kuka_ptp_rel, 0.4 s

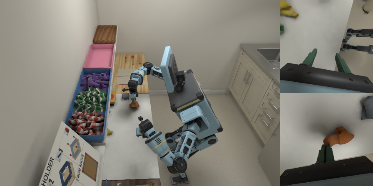R joints 128 42 -90 109 95 -92 68, 489 -179 112, -2 1 -100, -2 -100 -1, 3. L joints 88 61 -29 120 105 -102 -29, 430 271 191, 3 -42 -91, -100 -8 0, 60. Torso joints 315. Base. Camera 518 1239 1348, -5 -78 -62, -100 5 2

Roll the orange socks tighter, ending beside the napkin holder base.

R: PTP_REL {A1 0.17, A2 -7.67, A3 1.14, A4 -3.76, A5 0.56, A6 -0.79, A7 4.01}
R: GRIP(5.0)
